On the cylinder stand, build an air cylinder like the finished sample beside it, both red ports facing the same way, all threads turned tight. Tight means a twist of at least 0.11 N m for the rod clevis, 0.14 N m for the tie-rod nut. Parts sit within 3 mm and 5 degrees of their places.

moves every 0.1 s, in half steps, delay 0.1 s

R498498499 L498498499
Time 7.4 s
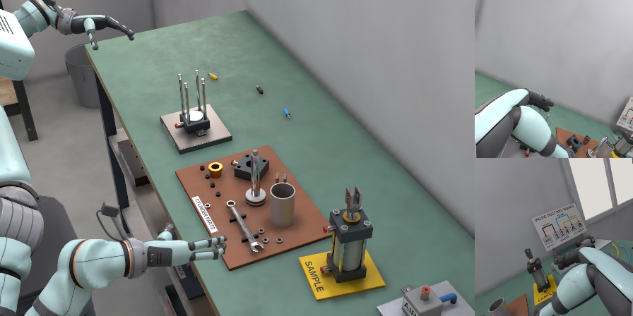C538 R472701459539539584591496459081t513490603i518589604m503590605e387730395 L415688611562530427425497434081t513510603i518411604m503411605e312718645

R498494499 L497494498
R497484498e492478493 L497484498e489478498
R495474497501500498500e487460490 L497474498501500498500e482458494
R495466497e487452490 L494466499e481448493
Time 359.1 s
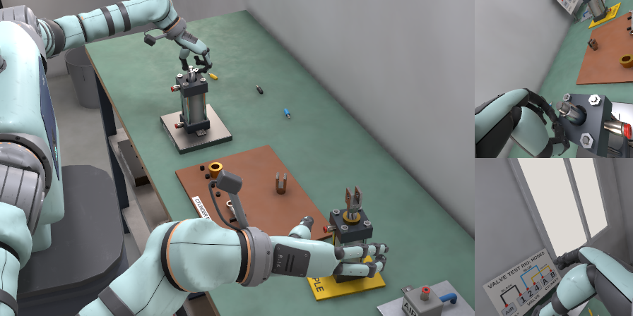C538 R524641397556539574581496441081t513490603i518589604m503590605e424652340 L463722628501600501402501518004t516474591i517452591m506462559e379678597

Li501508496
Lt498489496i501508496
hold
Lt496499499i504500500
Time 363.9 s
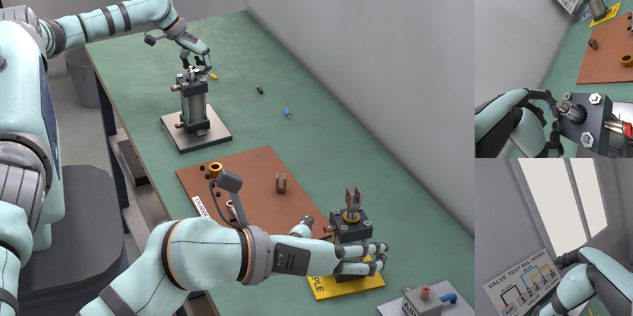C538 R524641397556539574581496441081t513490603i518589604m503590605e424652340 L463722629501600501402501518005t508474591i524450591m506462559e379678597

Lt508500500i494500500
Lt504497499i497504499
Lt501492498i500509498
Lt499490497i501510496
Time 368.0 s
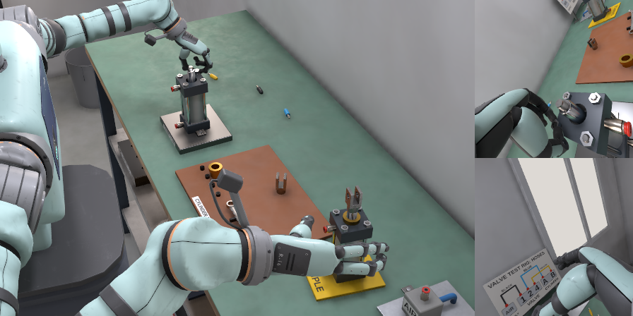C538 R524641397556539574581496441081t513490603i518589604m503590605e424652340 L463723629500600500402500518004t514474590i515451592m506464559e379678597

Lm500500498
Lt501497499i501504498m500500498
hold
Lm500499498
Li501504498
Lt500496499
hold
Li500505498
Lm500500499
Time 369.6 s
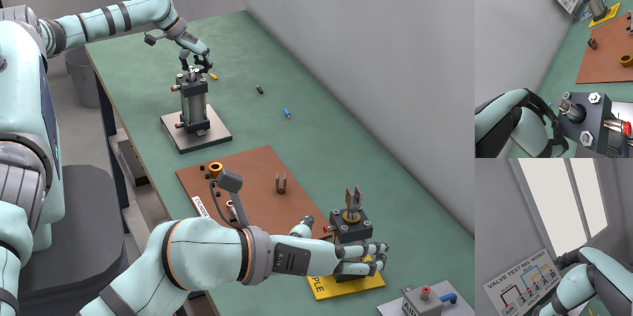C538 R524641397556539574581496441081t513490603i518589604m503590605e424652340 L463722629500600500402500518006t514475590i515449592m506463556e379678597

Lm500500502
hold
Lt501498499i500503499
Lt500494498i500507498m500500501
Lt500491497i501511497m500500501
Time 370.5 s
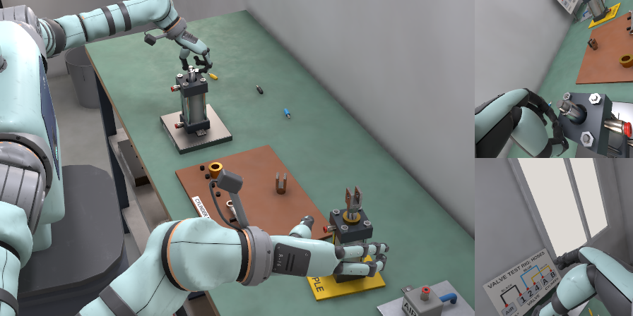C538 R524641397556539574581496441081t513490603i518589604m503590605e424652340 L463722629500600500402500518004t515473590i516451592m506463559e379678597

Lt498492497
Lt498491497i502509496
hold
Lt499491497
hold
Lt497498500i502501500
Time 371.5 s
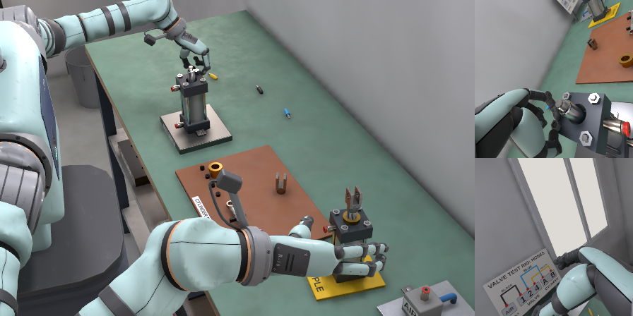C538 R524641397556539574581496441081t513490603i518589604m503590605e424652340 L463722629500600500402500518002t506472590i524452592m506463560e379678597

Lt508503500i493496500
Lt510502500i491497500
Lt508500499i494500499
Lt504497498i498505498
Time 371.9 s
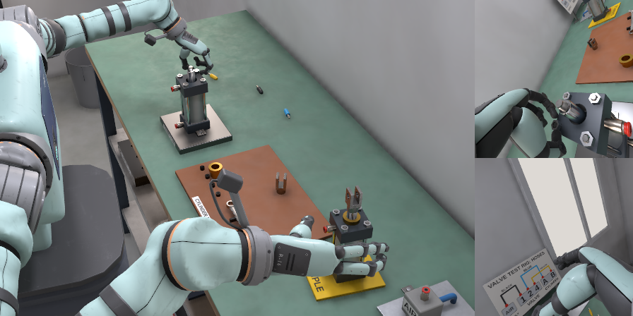C538 R524641397556539574581496441081t513490603i518589604m503590605e424652340 L463722629500600500402500518008t512476591i518447592m506463561e379678597

Lt501492497i500510497
Lt500491497i501510497
Lt498492498i501508497
hold
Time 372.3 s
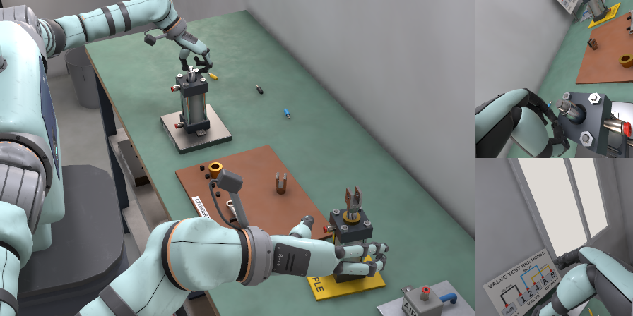C538 R524641397556539574581496441081t513490603i518589604m503590605e424652340 L463722629500600500402500518005t516474589i515451591m506463561e379678597

Lt498492497i502508496
Lt499492497
Lt499491497i503508497
Lt499491497
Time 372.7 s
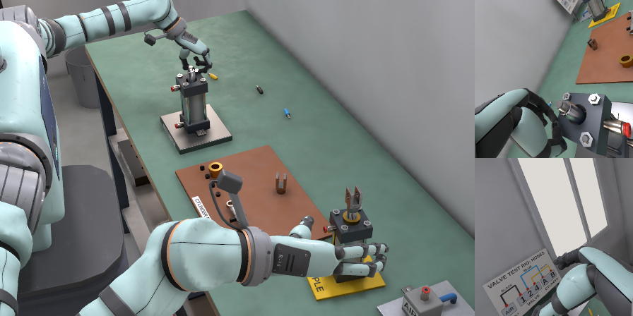C538 R524641397556539574581496441081t513490603i518589604m503590605e424652340 L463722628500600500402500518003t513473590i516452592m506463561e379678597

Lt499491497i501508497
Lt499491497i499508496
Lt500491497
Lt496500500i503500500
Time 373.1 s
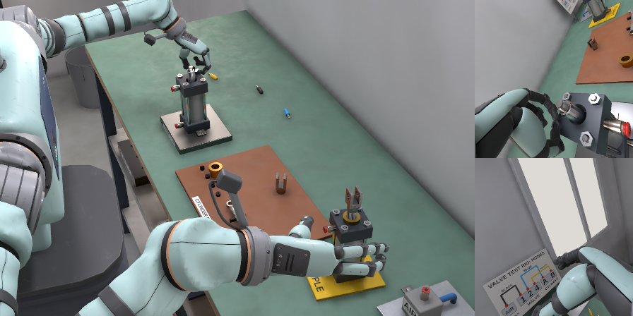C538 R524641397556539574581496441081t513490603i518589604m503590605e424652340 L462722629500600500402500518002t510472590i520453592m506463561e379678597

Lt495502500i505498500
Lt497503500i505497500
Lt501503500i500496500
Lt507503500i495495500
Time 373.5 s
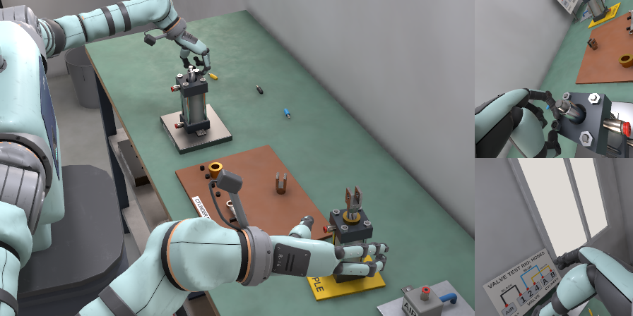C538 R524641397556539574581496441081t513490603i518589604m503590605e424652340 L462722629500600500402500518002t505472590i523452592m506463561e379678597

Lt510503500i491496500
Lt509502500i492498500
Lt505498499i496503499
Lt502494498i499508498
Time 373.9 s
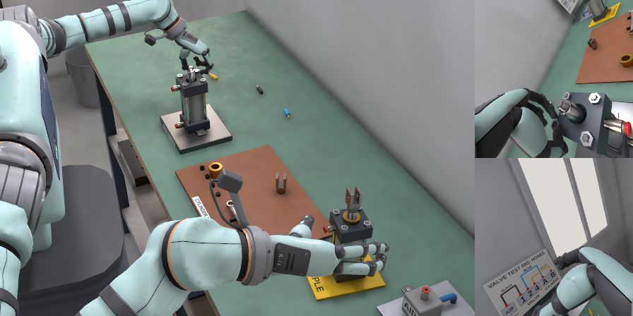C538 R524641397556539574581496441081t513490603i518589604m503590605e424652340 L463722629500600500402500518008t512476590i518447592m506463561e379678597

Lt500491497i501511497
Lt498492498i501509497
hold
Lt498492497i502508496
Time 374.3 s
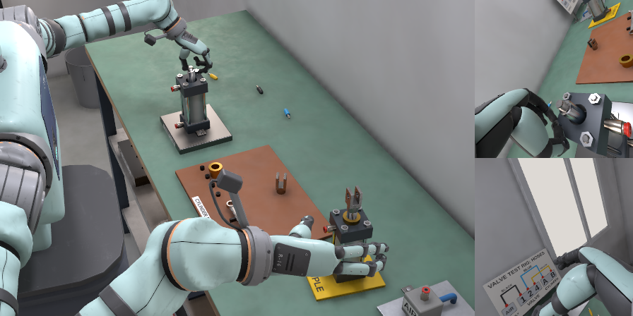C538 R524641397556539574581496441081t513490603i518589604m503590605e424652340 L463722629500600500402500518004t515474590i515451592m506463561e379678597

Lt498491497
Lt498491496
Li502509496
Lt499490497i502509496
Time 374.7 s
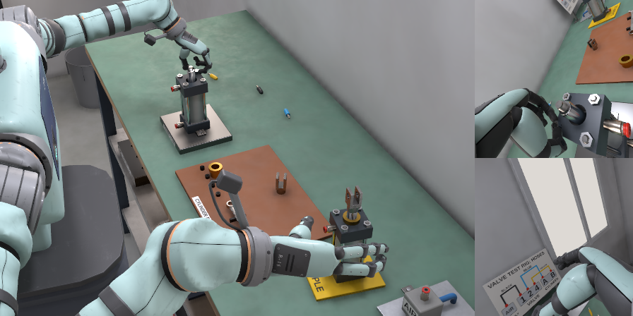C538 R524641397556539574581496441081t513490603i518589604m503590605e424652340 L463722628500600500402500518004t512473591i516451593m506463561e379678597

hold
Li500508496
Lt497499500i502501500
Lt496502500i504498500
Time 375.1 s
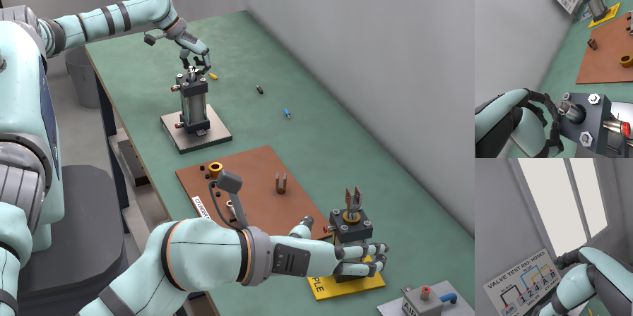C538 R524641397556539574581496441081t513490603i518589604m503590605e424652340 L462722629500600500402500518001t509471591i521453592m506463561e379678597

Lt496503500i503496500
Lt499503499i501496499
Lt504503499i496495499
Lt509503500i492496500
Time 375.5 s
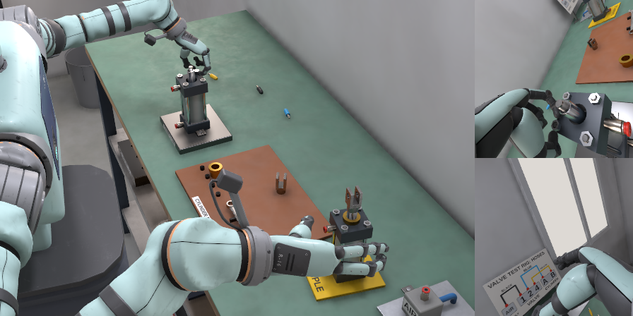C538 R524641397556539574581496441081t513490603i518589604m503590605e424652340 L463722629500600500402500518004t505473590i524450592m506463561e379678597

Lt510503500i491497500
Lt507500500i495501500
Lt503496499i498506499
Lt501491498i501510498
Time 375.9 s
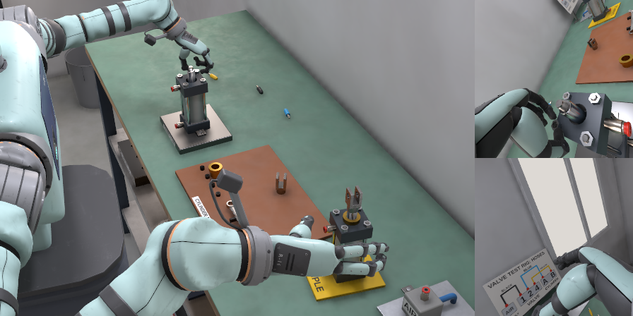C538 R524641397556539574581496441081t513490603i518589604m503590605e424652340 L463722629500600500402500518009t515476590i515447592m506463561e379678597

Lt498491498i501510497
hold
Lt498492497i502508496
hold
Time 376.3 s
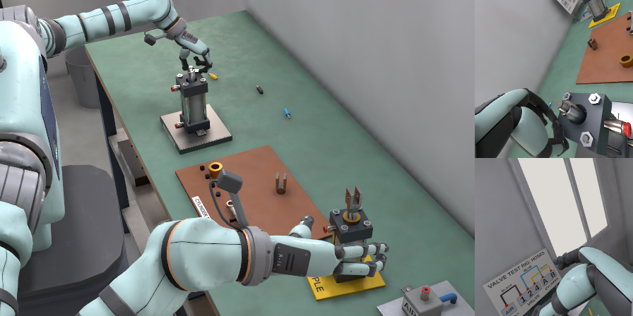C538 R524641397556539574581496441081t513490603i518589604m503590605e424652340 L463722629500600500402500518004t514474591i515451592m506463561e379678597

Lt498492496
Lt498491496i502509496
hold
Lt499490496i501509496
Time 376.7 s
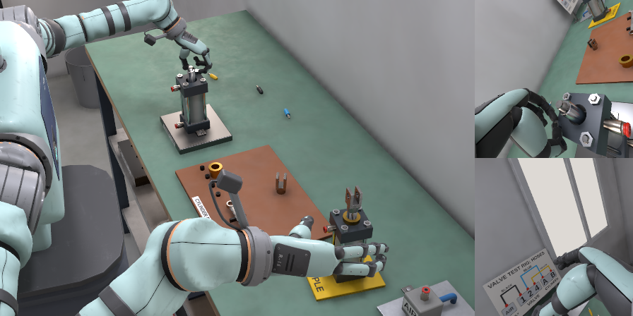C538 R524641397556539574581496441081t513490603i518589604m503590605e424652340 L463722628500600500402500518004t513473591i517451592m506463561e379678597

Lt500490497i500509496
Lt498499500i503501500
Lt496501500i503499500
Lt496503500i503496500
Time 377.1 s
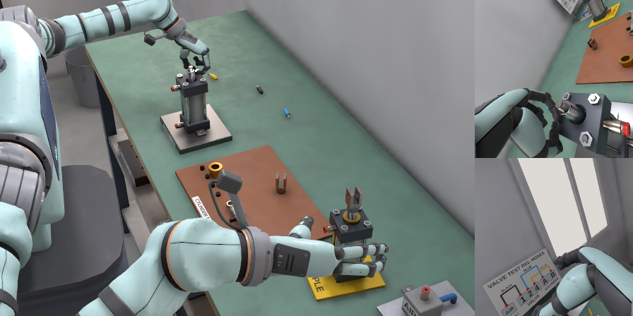C538 R524641397556539574581496441081t513490603i518589604m503590605e424652340 L462722629500600500402500518000t508471590i522454592m506463561e379678597

Lt498503500i502496500
Lt503503500i498495500
Lt508503500i494496500
Lt510503500i491497500
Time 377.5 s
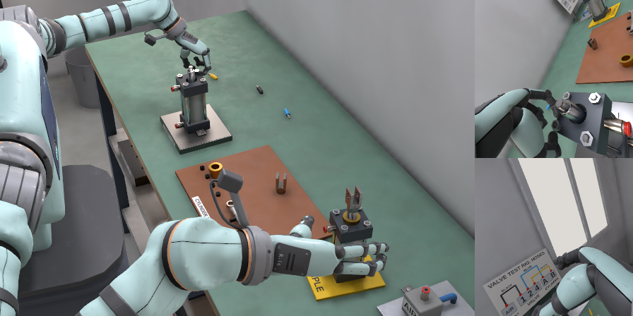C538 R524641397556539574581496441081t513490603i518589604m503590605e424652340 L463722629500600500402500518005t505474590i524450592m506463561e379678597

Lt508501500i493499500
Lt504497499i496504499
Lt502493498i500509498
Lt500490497i501511497
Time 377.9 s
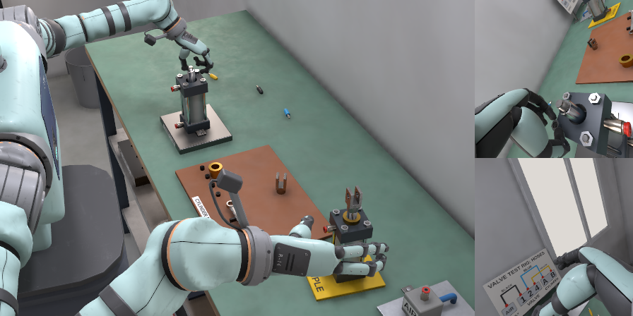C538 R524641397556539574581496441081t513490603i518589604m503590605e424652340 L463722629500600500402500518008t515475590i515448592m506463561e379678597

Lt499492498
Lt498492497
Li502508496
Lt498492496
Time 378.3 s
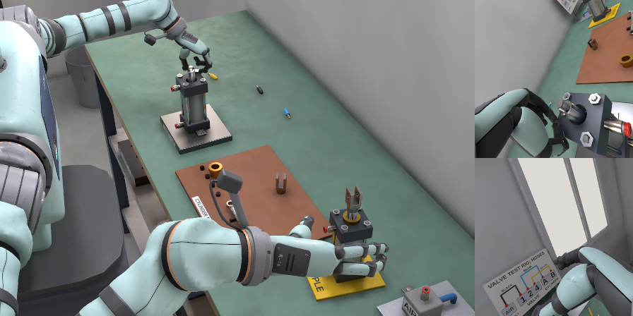C538 R524641397556539574581496441081t513490603i518589604m503590605e424652340 L463722629500600500402500518004t515474591i515451593m506463561e379678597

Lt498491496i503509495
Lt498490497
hold
Lt500490497i500509496
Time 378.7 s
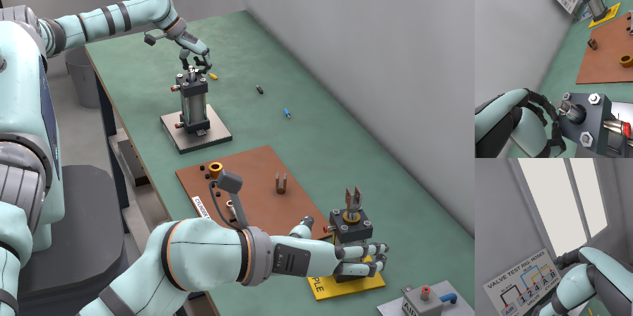C538 R524641397556539574581496441081t513490603i518589604m503590605e424652340 L463722628500600500402500518003t511473590i519452592m506463561e379678597

Lt501491497
Lt497500500i503501500
Lt496503500i503497500
Li503496500
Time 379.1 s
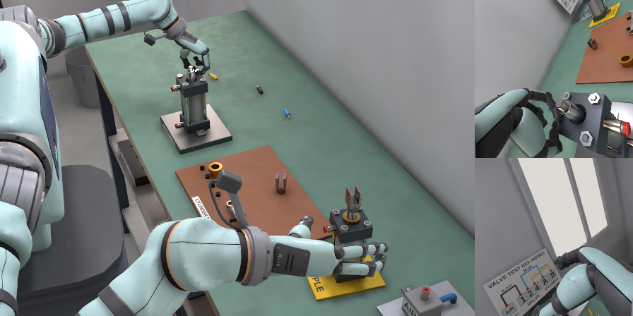C538 R524641397556539574581496441081t513490603i518589604m503590605e424652340 L462722629500600500402500518000t508471591i522454592m506463561e379678597

Lt501503500i500495500
Lt505503500i495495500
Lt509503499i491496500
Lt509502500i492497500
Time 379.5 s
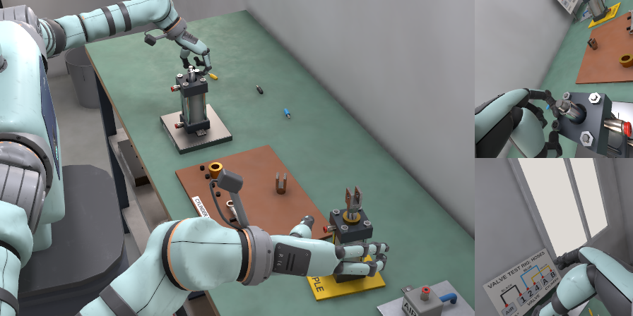C538 R524641397556539574581496441081t513490603i518589604m503590605e424652340 L463722629500600500402500518006t507474591i523449592m506463561e379678597

Lt506499499i495502499
Lt503495499i499507498
Lt501491497i501511497
Lt499492498i502510497
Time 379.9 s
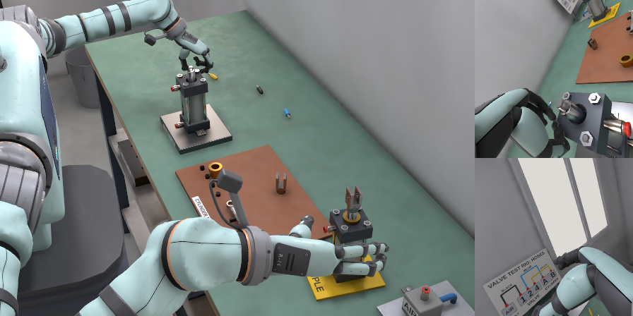C538 R524641397556539574581496441081t513490603i518589604m503590605e424652340 L463722629500600500402500518006t515474590i515449591m506463561e379678597

hold
Lt498492497
hold
Lt498491496
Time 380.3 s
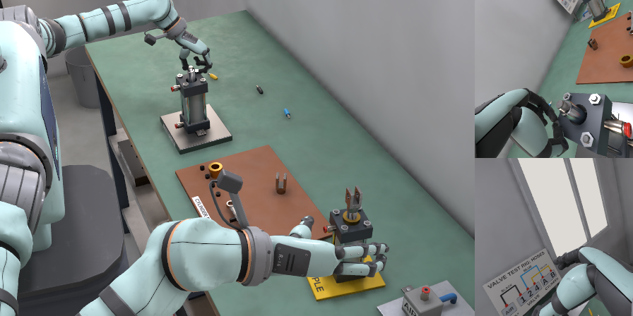C538 R524641397556539574581496441081t513490603i518589604m503590605e424652340 L463722629500600500402500518004t514474591i516451592m506463561e379678597

Li502509496
Lt499490496
hold
Lt500490497i499508496
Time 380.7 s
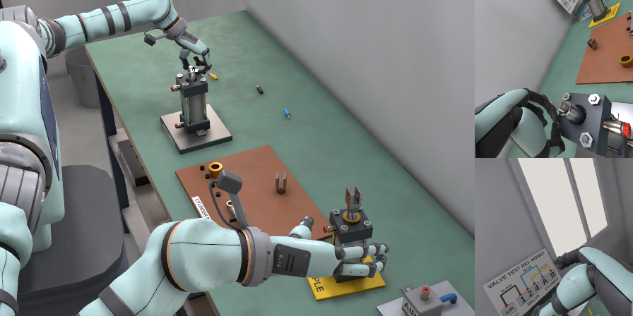C538 R524641397556539574581496441081t513490603i518589604m503590605e424652340 L463722628500600500402500518002t510472590i519453592m506463561e379678597

Lt497499500i502501500
Lt495501500i503498500
Lt495503500i503496500
Lt499503500i502496500
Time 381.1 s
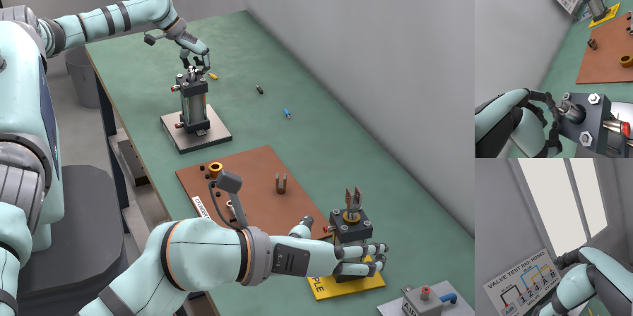C538 R524641397556539574581496441081t513490603i518589604m503590605e424652340 L462722629500600500402500518001t507471590i522453592m506463561e379678597

Lt504503500i498496500
Lt509503500i493496500
Lt510503500i491497500
Lt507501500i493500500
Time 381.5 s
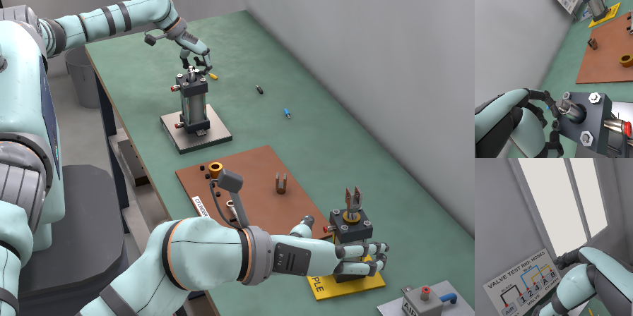C538 R524641397556539574581496441081t513490603i518589604m503590605e424652340 L463723629500600500402500518007t509475590i521448592m506463561e379678597

Lt503497499i497505499
Lt501492498i500509498
Lt501490497i502510497
Lt499492498
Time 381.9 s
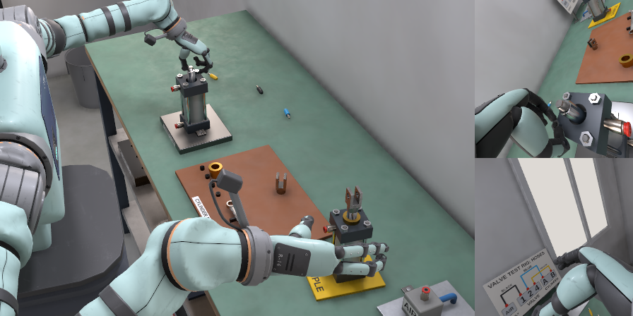C538 R524641397556539574581496441081t513490603i518589604m503590605e424652340 L463722629500600500402500518006t515475590i515449592m506463561e379678597

Lt498492497
Li502508496
Lt498492496
Lt498491496i501509495
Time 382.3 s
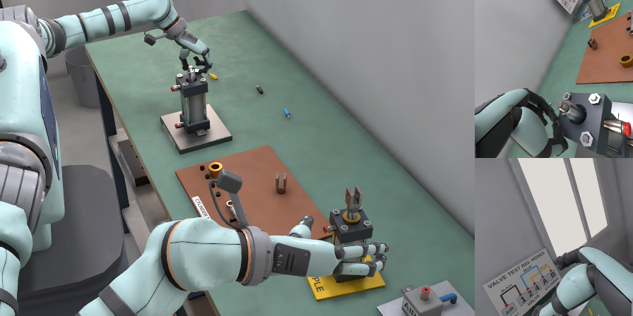C538 R524641397556539574581496441081t513490603i518589604m503590605e424652340 L463722629500600500402500518004t514473591i517451593m506463561e379678597

Li501509496
Lt499490497
Li500509496
hold
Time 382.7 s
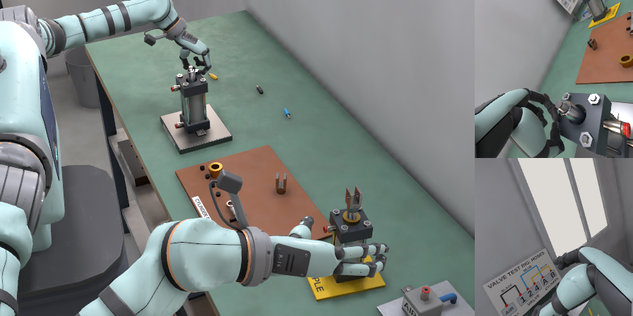C538 R524641397556539574581496441081t513490603i518589604m503590605e424652340 L463722628500600500402500518001t509472590i521453592m506463561e379678597

Lt497501500i502499500
Lt496503500i503496500
hold
Lt501503500i499495500
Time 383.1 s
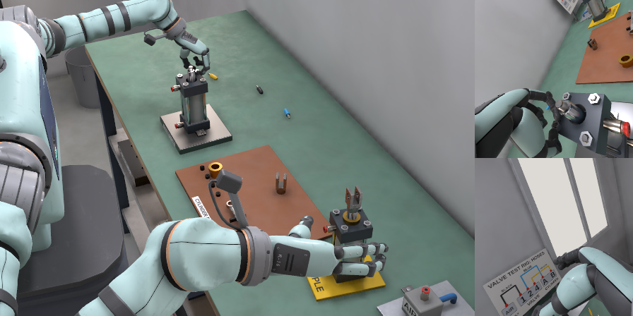C538 R524641397556539574581496441081t513490603i518589604m503590605e424652340 L462722629500600500402500518001t506471590i523453592m506463561e379678597

Lt507503500i494495500
Lt510503500i491496500
Lt509502500
Lt505499499i496503499
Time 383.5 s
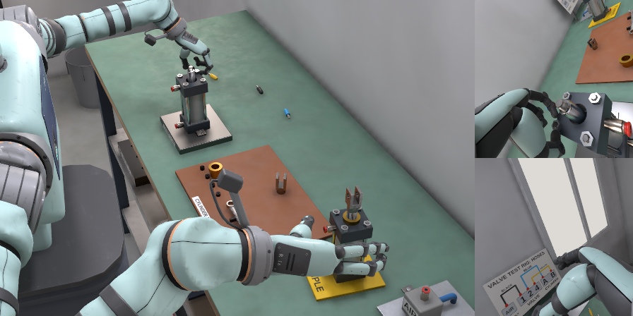C538 R524641397556539574581496441081t513490603i518589604m503590605e424652340 L463722629500600500402500518008t511475590i519447592m506463561e379678597

Lt502494498i499508498
Lt501491497i501511497
Lt498492498i501509497
hold
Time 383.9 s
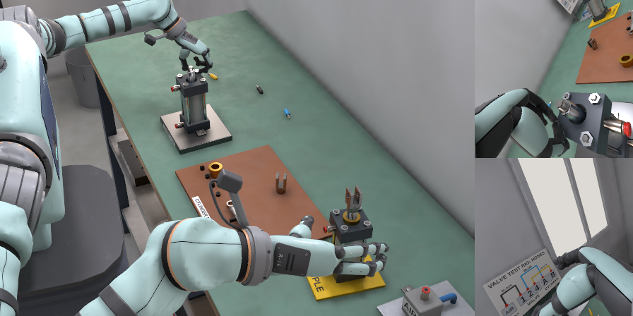C538 R524641397556539574581496441081t513490603i518589604m503590605e424652340 L463722629500600500402500518005t516474590i515451592m506463561e379678597

Lt498492497i502508496
Lt498491497
hold
Lt498491496i502509496
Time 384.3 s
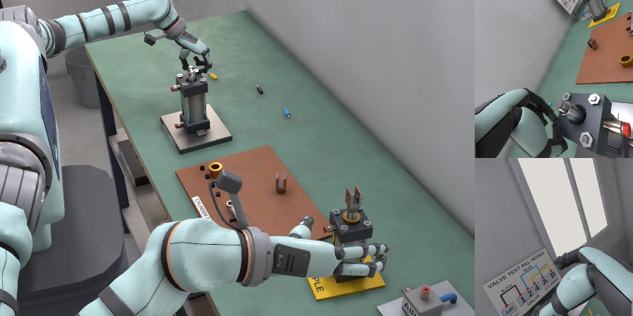C538 R524641397556539574581496441081t513490603i518589604m503590605e424652340 L463722628500600500402500518004t513473591i516451592m506463561e379678597

Lt499490496
hold
Li500508496
Lt497499500i503501500
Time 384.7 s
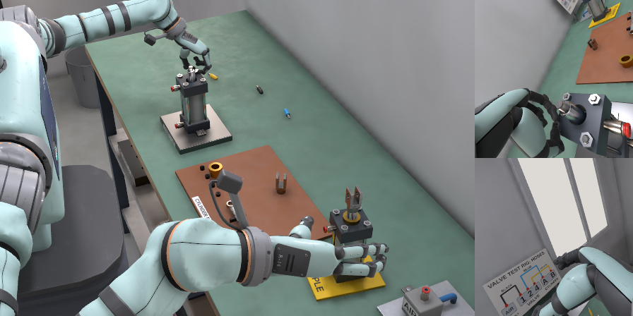C538 R524641397556539574581496441081t513490603i518589604m503590605e424652340 L463722628500600500402500518002t510472590i519453592m506463561e379678597

Lt495502500i504498500
Li503496500
Lt499503500i501496500
Lt505503500i497496500
